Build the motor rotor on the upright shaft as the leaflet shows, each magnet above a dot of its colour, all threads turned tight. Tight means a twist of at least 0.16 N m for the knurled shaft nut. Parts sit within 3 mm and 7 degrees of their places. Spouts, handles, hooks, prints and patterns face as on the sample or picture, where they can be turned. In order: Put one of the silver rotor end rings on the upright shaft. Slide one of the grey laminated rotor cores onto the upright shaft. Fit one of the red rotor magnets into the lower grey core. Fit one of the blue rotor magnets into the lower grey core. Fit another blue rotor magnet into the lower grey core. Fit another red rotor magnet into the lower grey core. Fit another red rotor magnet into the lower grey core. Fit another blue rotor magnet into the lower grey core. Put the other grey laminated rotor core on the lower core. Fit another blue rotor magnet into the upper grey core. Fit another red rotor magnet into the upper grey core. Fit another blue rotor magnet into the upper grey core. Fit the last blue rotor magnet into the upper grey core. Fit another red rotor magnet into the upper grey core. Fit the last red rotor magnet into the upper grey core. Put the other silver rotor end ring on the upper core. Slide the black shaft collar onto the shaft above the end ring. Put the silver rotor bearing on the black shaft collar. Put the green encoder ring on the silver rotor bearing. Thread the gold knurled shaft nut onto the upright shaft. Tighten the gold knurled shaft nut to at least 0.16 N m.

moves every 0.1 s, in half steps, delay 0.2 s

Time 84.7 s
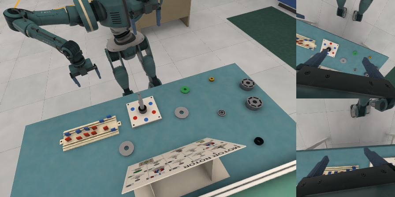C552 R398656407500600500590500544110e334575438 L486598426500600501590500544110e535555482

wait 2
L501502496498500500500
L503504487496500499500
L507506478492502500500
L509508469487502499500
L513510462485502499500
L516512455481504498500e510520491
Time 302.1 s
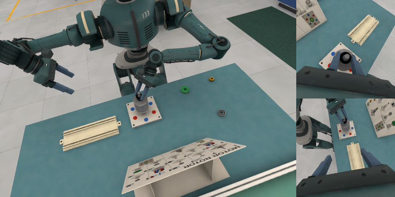C552 R408613362548586515529501404091e339597407 L469660374456577454427499569033e568621411

L500512500
L500510500
hold
hold
L500500500500500500500
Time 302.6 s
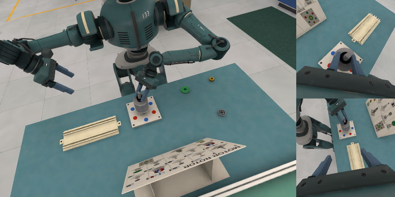C552 R408613362548586515529500404091e339597407 L469662374456577454427499569033e568622412

hold
hold
hold
L500500500500500500518
hold
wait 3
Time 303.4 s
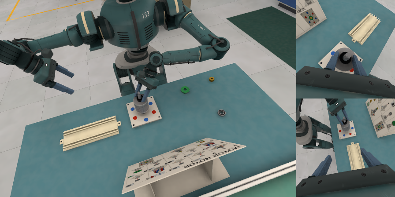C552 R408613362548586515529501404091e339597407 L469662374456577454427499569051e568622412

hold
L508490508
L519476518
L541464525
L564460526500502498511
L584472517500506498500
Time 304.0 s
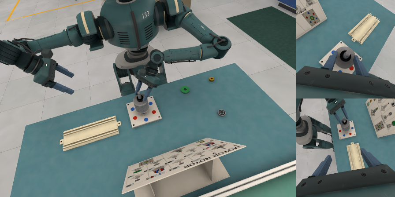C552 R408613362548586515529501404091e339597407 L472658377455577454427499569051e573619415

L598490505500508500500e578462592
L601508494500508500500e569466598
L600520486500506500500
L599526482500506500500
L601528482502508500500
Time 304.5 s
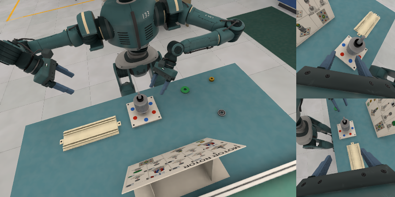C552 R408613362548586515529501404091e339597407 L497655379453577456431500573062e591611438

L599528482500508498500
L599530482500508498500
L597528483500508500500
L599526482500508500500
L599528482500508498500
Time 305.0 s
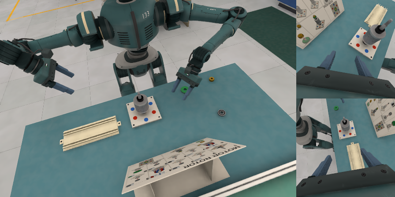C552 R408613362548586515529501404091e339597407 L523662374450577460436499577062e597608456

L599530482500508498500
L597528483500508498500
L599528482500508498500
L597530483500508500500e498506490
L597532483500506500500
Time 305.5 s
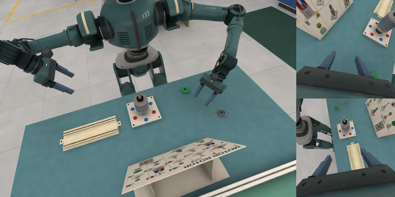C552 R408613362548586515529501404091e339597407 L553671369448577463442500582062e597610460

L589534485500506498500
L577538487500506498500
L551536490
L527530493500502498500
L510518498
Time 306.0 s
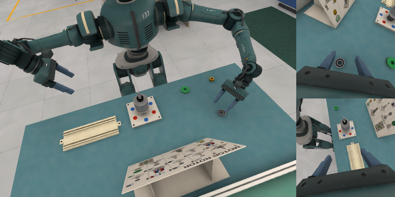C552 R408613362548586515529501404091e339597407 L575680365445577466447499585062e595614454

L502506500
hold
hold
L498512500
L496524501500500500490
